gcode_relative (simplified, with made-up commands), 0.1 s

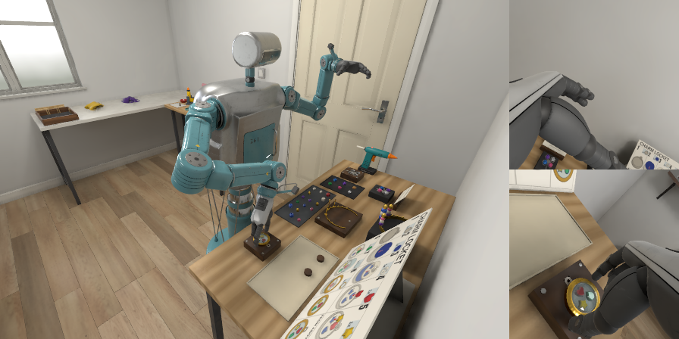R 400 -279 49, 0 0 -100, 25 -97 0, 42, tips 15 8 124, 16 85 126, 6 45 71. L 354 347 497, 45 -86 -24, -89 -46 -2, 96, tips 15 12 123, 21 -106 124, 4 -106 125. Base. Camera 783 -726 636, -59 64 -49, 73 68 0

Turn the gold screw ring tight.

T1 G91 G1 X-0.3 Y-0.5 Z-0.2 A-0.1 B-0.2 C11.7 S42.3
